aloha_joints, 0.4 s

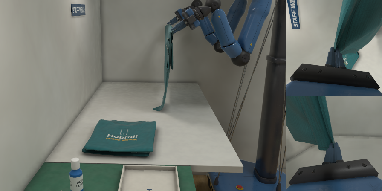R joints 20 12 141 17 -98 81, 537 -316 455, 82 0 -57, 57 0 82, 4. L joints 19 11 141 16 -98 81, 535 309 455, 83 0 -56, -56 0 -83, 4. Torso joints 801. Base. Camera 620 1883 559, 4 -96 -27, -100 -4 0
[0.332, 0.194, 2.467, 0.275, -1.703, 1.422, 0.05, 0.351, 0.207, 2.454, 0.289, -1.715, 1.409, 0.04, 0.801, 0.000, 0.000, 0.000]

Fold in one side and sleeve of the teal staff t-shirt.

[0.339, 0.183, 2.497, 0.281, -1.713, 1.423, 0.00, 0.364, 0.189, 2.483, 0.300, -1.712, 1.403, 0.06, 0.801, -0.029, 0.001, 0.001]
